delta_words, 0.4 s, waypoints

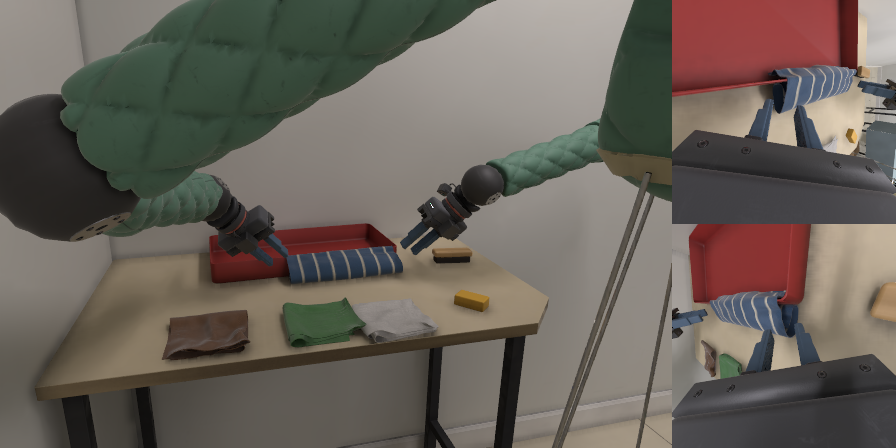R 174 351 1030, -67 72 17, 69 54 48, 30. L -131 347 955, 54 72 45, 83 -53 -15, 31. Base. Camera 417, 0 28 96, 100 0 0

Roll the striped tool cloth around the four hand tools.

R right 2 down 3 near 3 tipnear 1 cw 3 tipleft 3 open 1 L down 3 near 3 ccw 3 tipright 3 B500500500
